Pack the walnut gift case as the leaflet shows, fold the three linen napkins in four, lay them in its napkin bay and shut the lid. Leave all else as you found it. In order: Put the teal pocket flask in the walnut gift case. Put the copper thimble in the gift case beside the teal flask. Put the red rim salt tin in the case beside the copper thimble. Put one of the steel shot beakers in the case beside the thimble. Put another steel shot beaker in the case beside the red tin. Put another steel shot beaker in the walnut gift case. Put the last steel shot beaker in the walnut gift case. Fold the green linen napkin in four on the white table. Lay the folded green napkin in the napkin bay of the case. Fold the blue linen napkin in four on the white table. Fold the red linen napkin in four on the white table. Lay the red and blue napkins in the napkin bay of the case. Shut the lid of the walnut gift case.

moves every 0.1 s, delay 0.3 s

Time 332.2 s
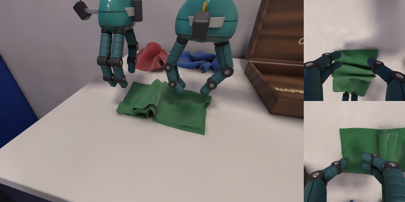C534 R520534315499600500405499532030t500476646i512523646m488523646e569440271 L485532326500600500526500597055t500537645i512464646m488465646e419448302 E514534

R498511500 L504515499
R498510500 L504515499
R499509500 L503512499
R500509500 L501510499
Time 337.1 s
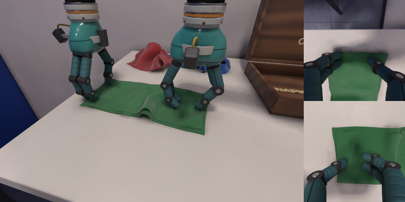C535 R522543317500600500405500532030t500476646i512523647m488523646e570446274 L469542334500600499531501595056t500537645i512464647m488464646e410453300 E514534

L496503501
L497503501500502500500
L497503501501503500500
L497503501i500500501
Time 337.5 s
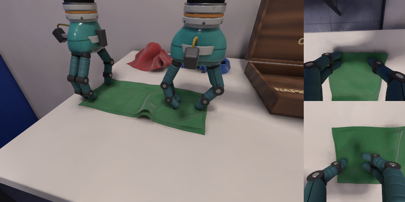C535 R522543317500600500405500532030t500476646i512523647m488523646e570446274 L469543334500600499534501594056t500537645i512464646m488464646e410453300 E514534

L497503501500502500500m500500501
L497503501500502500500
L497503501500502500500
hold
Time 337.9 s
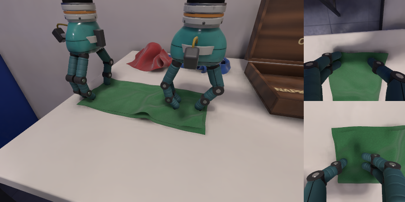C535 R522543317500600500405500532030t500476646i512523647m488523646e569446274 L468542334500600500537500593056t500537645i512465646m488464646e409453300 E514534

Rt500498500 Li500499500
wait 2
R500500500t500493500i500505500m500505500 L498500500
R500496500t500491500i500507500m500506500 L499496500
R500490500t500492500i500507500 L499490500
R500485500t500498500i500503500e500488497 L499485500
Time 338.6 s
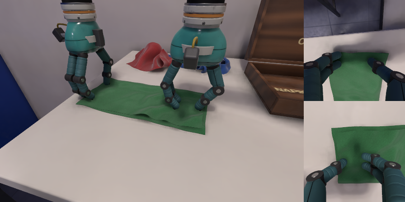C535 R522543317500600500405499532031t500475645i512523646m488523646e570446274 L468542335500600499539501592056t500537645i512464646m488464647e409453300 E514534

R498484500t500502500 L499483500
R494485501 L498482499500498500500
R487489503 L493480497500495500500
R479493505500501500500 L488477496500492500500e489484491
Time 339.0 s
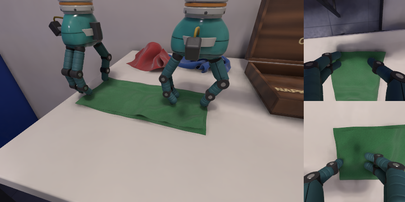C534 R519538315499600500405499532045t500467645i512530647m488529646e567442272 L464538333500600500539500592056t500537645i512464647m488464647e405451297 E514534

R473495506 L485476495500491500500
R471496507 L485475494499490500500
R471497507 L485476494499490500500
R471497507500501500500i500499500e472506503 L485475495500490500500
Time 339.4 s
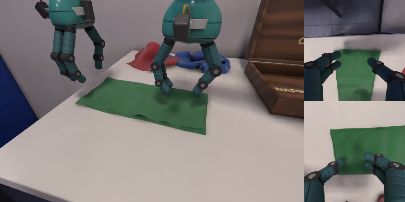C534 R513529317500600500405499533043t500469645i512530647m488529646e561437273 L461524332500600500530499595056t500537645i512464647m488464647e400440293 E514534

R472498506e472506502 L485476494500490501500
R475500506e476508501 L485478494499491501500
R483508504e483511501 L488483494499494500500
R492514502 L492488494
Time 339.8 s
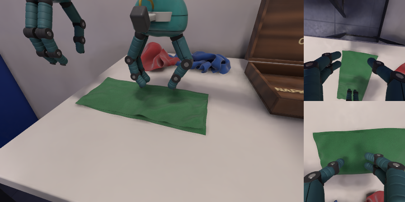C534 R500532320500600500406500534043t500470645i512529647m488529646e549445274 L454518330500600501516499599056t500537645i512464647m488464647e393440288 E514534

R498513501 L495492495
R500509501 L497496497
R500505500
hold
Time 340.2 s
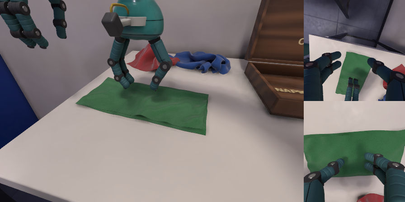C534 R490537325500600500407500536043t500470645i512529647m488529646e540451277 L446512331500600500511500599056t500537645i512464647m488464647e385439289 E514534

L500500500
hold
hold
R500502500
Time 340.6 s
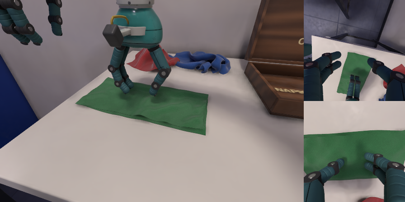C534 R490539325500600500407500536043t500470645i512529647m488529646e540452277 L445511330500600500511500599056t500537645i512464647m488464647e385439289 E514534

R501505500500500501500
R501508500500500502500
R501509500501500502500
R501508500501500502500
R501507500
R500506500
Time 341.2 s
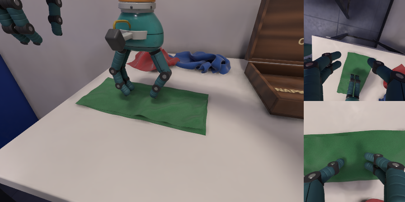C534 R490541325498600501407498536043t500470645i512529647m488529646e541453277 L446511330500600500511500599056t500537645i512464647m488464647e385439289 E514534

R500506500
R500505500
R500504500
hold
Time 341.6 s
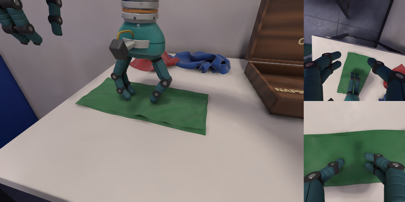C534 R491544325497600501407496536043t500470645i512529647m488529646e542455278 L445511330500600500511500599056t500537645i512464647m488464647e385439289 E514534

hold
R501503499t500503500i500496500m500496500
R502503499500500501500t500504500i500495500
R503503498t500504501i500495500m500496500
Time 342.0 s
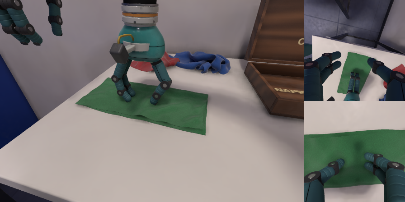C535 R497543323497600501406497534042t500470645i512529647m488529646e549454277 L452510327500600500509500600056t500537645i512464647m488464647e392437285 E514534

R503503498t500503501i500495500m500496500
R503503499t500503501i500495500m500496500
R503503499t500504500i500495500m500496500
R503503498t500504500i500495500m500496500
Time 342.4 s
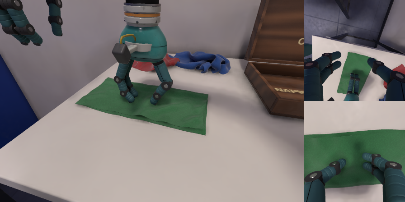C535 R498543323497600501406496534032t500475645i512523647m488524646e550453277 L452510327500600500509500600056t500537645i512464647m488464647e392437285 E514534

R503503498t500504500i500495500m500496500
R503503499t500503501i500495500m500496500
R503503499t500503501i500495500m500496500
R503503499t500503501i500495500m500496500e501497500
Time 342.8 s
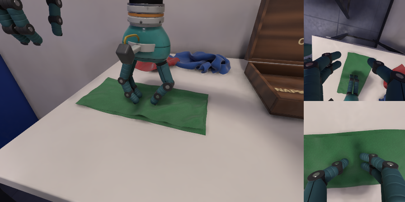C534 R493545324497600501407496536021t500480644i512518647m488520646e544454278 L446511330500600500511500599056t500537645i512464647m488464647e385439289 E514534

R503503499t500503501i500495500m500496500
R503503498t500503501i500495500m500496500
R503503498t500504501i500495500m500496500
R503503498t500504500i500494499m500495500
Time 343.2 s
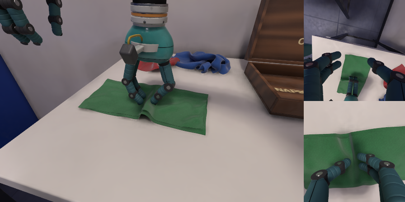C535 R501543322496600501406496534012t500485645i512512647m488515646e552451277 L452510327500600500509500600056t500537645i512464647m488464647e392437285 E514534

R504503498t500505500i500494499m500495500
Rt500505500i500494500m500495500
Rt500504500i500494500m500495500
Rt500505500i500493499m500495500
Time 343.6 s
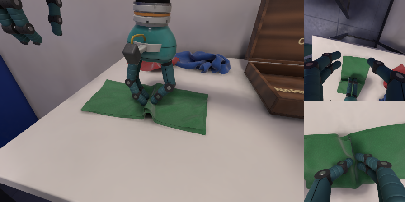C534 R496545323496600502407496536003t500490645i512508647m488511647e547452277 L445511330500600500511500599056t500537645i512464647m488464647e385439289 E514534

Rt500505500i500493499m500494500
Rt500501500i500498499m500494500
Rm500493499
Rt500508496i500492496m500494497
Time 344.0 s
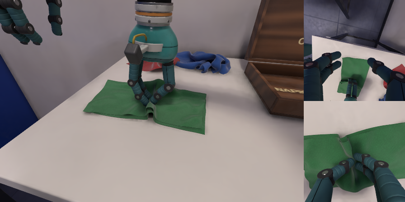C534 R496544323496600502407496536000t500492646i512506648m488507647e547452277 L446511330500600500511500599056t500537645i512464647m488464647e385438289 E514534

Rt500517492i500485493m500488493
Rt500525486i500478489m500482490
Rt500526484i500477488m500481489
Rt500525485m500482490
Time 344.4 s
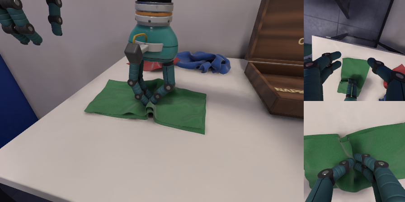C534 R496544323496600502407496536000t500493646i512506648m488505647e547452277 L446511330500600500511500599056t500537645i512464647m488464647e385439289 E514534

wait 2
R500501499
R500498499
R500495500500500499500
R500493500
R500492500499500499500
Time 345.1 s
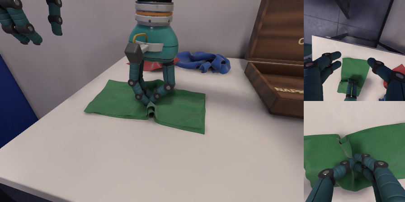C534 R500543320496600501406496534000t500494645i512505647m488504646e552450275 L449510326500600500509500600056t500537645i512464647m488464647e389437284 E514534

R500491500
R499492500 L500501500
R500492500500500499500
R501492500
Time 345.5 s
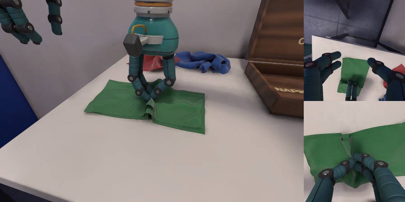C534 R500539320497600501406497534000t500494645i512505647m488504646e551449275 L449510326500600500509500600056t500537645i512464647m488464647e389437284 E514534

R500492500
R500492500500500499500
R500492500
R500493500
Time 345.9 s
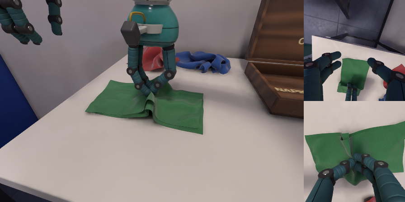C534 R500536319498600501406498534000t500494645i512505647m488504646e552447275 L449510326500600500509500600056t500537645i512464647m488464647e389437284 E514534

R500495500499500500500
hold
hold
hold
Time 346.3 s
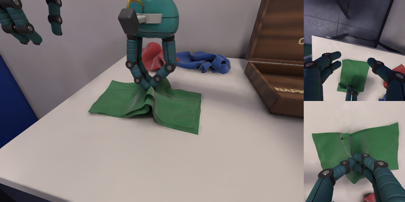C534 R500532319499600500406499534000t500494645i512505647m488504646e552445274 L449510326500600500509500600056t500537645i512464647m488464647e389437284 E514534

hold
R500503500
R500505500
R500508500
R499509501e495503500
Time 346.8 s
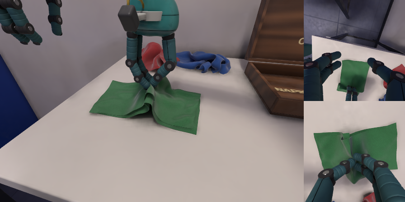C534 R500533319499600500406499534000t500494645i512505647m488504646e551445274 L449510326500600500509500600056t500537645i512464647m488464647e389437284 E514534

R499509501e495503501
R499508500
R500511499
R499509500
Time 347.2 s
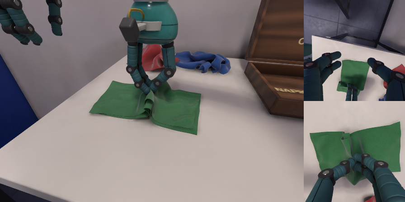C534 R496537323499600500407499536000t500494645i512505647m488504646e545448276 L445511330500600500511500599056t500537645i512464647m488464647e385438289 E514534

R499508500
R500506500
R500503500
hold
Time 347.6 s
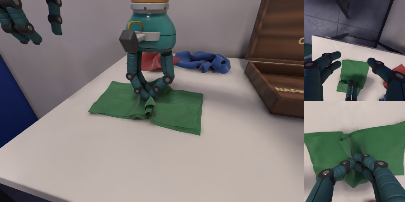C534 R499540320499600500406499534000t500494645i512505647m488504646e550449275 L449510326500600500509500600056t500537645i512464647m488464647e389437284 E514534

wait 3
Rt500519489i500483491m500488493
R499500501t500499497i500503498m500506499
R499499501t500479500i500517499m500523500
R499499500t500472501i500524500m500528501
Rt500473501i500523501m500526501
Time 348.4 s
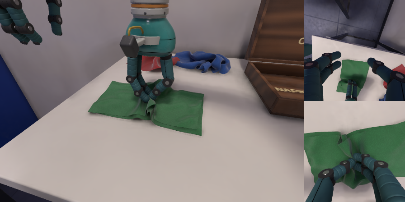C534 R499541320499600500406499534000t500494645i512506647m488504646e549450275 L449510326500600500509500600056t500537645i512464647m488464647e389437284 E514534

R499499500t500486500i500517500m500514500
hold
R499499500t500499500
R499499500500499500500
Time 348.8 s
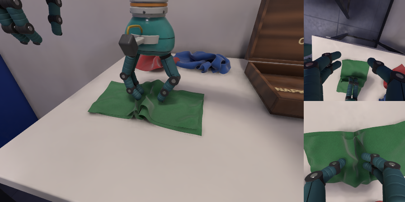C534 R499540320499600500406499534047t500466646i512528647m488532647e549450275 L449510326500600500509500600056t500537645i512464647m488464647e389437284 E514534

hold
R499499501
hold
hold
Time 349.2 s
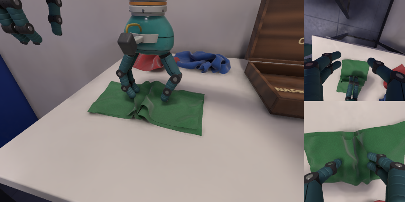C534 R498540320499600500406499533054t500464645i512535647m488535646e549450275 L449510326500600500509500600056t500537645i512464647m488464647e389437284 E514534

R500500500500499500500
hold
hold
R500500500
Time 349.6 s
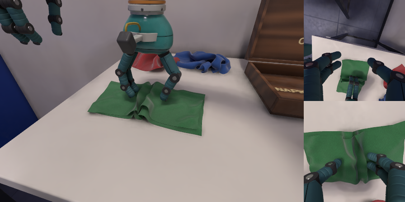C534 R498540320499600500406499533054t500464645i512535647m488535646e549450275 L449510326500600500509500600056t500537645i512464647m488464647e389437284 E514534

hold
R499500500500499500500
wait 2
R500499501
R500499501500499500500
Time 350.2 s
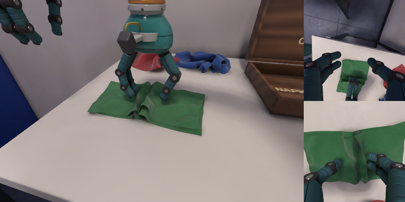C534 R498540320499600500405499532054t500464645i512535647m488535646e549450275 L449510326500600500509500600056t500537645i512464647m488464647e389437284 E514534

hold
R499500500
hold
hold
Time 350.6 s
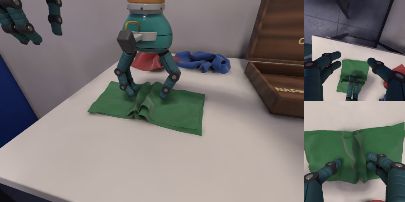C534 R498539320499600500405499531054t500464645i512535647m488535646e549450275 L449510326500600500509500600056t500537645i512464647m488464647e389437284 E514534

R500500500500499500500
hold
R500500501
hold
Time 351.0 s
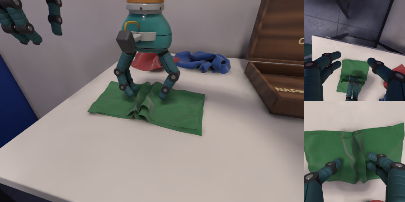C534 R497539320499600500405499530054t500464645i512535647m488535646e548450275 L449510326500600500509500600056t500537645i512464647m488464647e389437284 E514534

R499499500500499500500
hold
hold
hold
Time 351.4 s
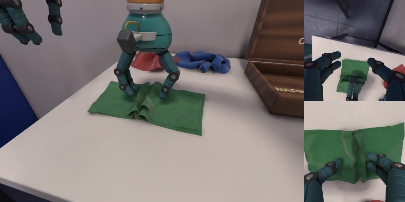C534 R497539321499600500404499529054t500464645i512535647m488535646e548450275 L449510326500600500509500600056t500537645i512464647m488464647e389437284 E514534

Rt500508500i500492500m500492500 L500500500500501500500t500495500i500505500m500505500
R500499500t500512500i500488500m500488500 L501501500500503500500
R500497500t500503500i500498500m500498500 L502501501500506500500t500495500i500505500m500505500
R501495500t500511497i500492498m500492498 L503501501500508500500t500496500i500505500m500505500
R501494500t500502500i500499500m500499500 L503502501500511500500t500494499i500505499m500505499
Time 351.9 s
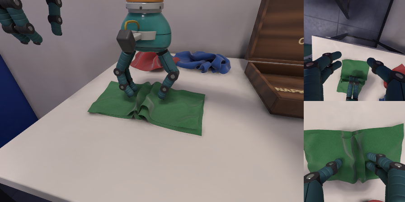C534 R497539320499600500404499529042t500470646i512529647m488529647e548450275 L449510326500600500511500599050t500534645i512467647m488467647e389437284 E514534

R500493500t500510498i500492499m500492499 L504502501500512500500t500498500i500503500m500503500
R500493500t500500501i500499501m500499501 L504502501500512500500t500494499i500505499m500506499
R501494500t500505499i500496499m500496499 L503502501500513500500t500501500i500500501m500501500
R501494500t500497502i500500501m500501501 L503502501500513500500i500499500m500499500
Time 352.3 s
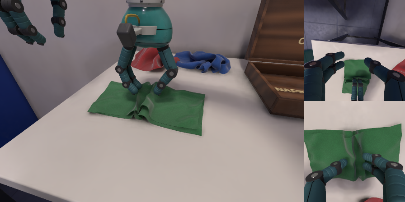C534 R497536320499600500404499529030t500477645i512524646m488524646e549449275 L451511327500600500526500597039t500528645i512472646m488472647e390438285 E514534

R501493500t500497501 L504502501500512500500
R501493500m500501501 L504502501500512500500t500501501i500499500
R501494500 L504503501500513500500
R502495499e499493498 L504503501500513500500
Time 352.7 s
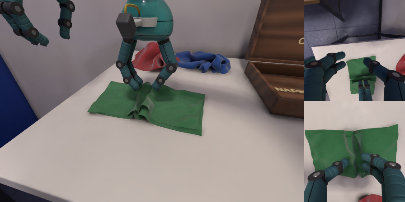C534 R498534320499600500404499529028t500477645i512522647m488523646e550447275 L452512327500600500544500590039t500529645i512472646m488473647e391439286 E514534

R503496499e500493498 L505503501500513500500
R505498499e503496499 L507503501500512500500
R506501498e506499500 L508505500500512500500
R507500498 L508504500500512499500
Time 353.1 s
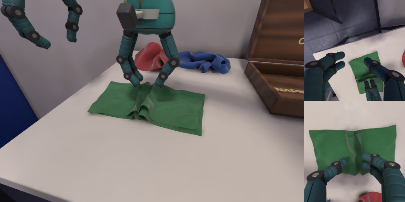C534 R499531320499600500404499529030t500476646i512523647m488523647e550444274 L454513328500600500560500580040t500529646i512472647m488472647e393440287 E514534

R507499498 L507504499500513499500
R507500498 L507505499500513500500
R506500498500501500500 L508505499500513500500e507499504
R507500498 L508504500500512500500
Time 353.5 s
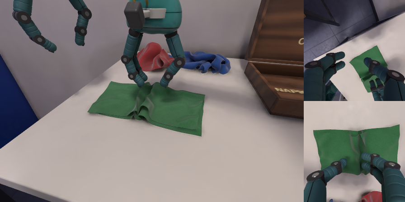C535 R504531321499600500404499529030t500476646i512523647m488523647e555443275 L460514329500600500574500567040t500529646i512472647m488472647e397441290 E514534

R507500498 L508504500500512500500
R506500498 L508505500500512500500
R507500498 L508505500500513500500
R507500498 L508504500500513500500
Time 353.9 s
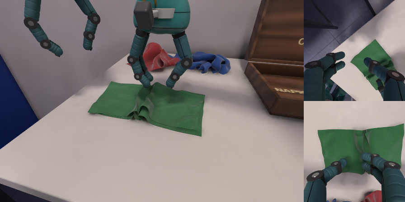C534 R501533321499600500405499532030t500476646i512523647m488523647e551444275 L457518331500600500586500550040t500529646i512472647m488472647e393443296 E514534

R507500498 L508504499500512500500
R507500498 L507504499500512500500
R507500498 L507505499500513499500
R507500498 L508505500500513499500
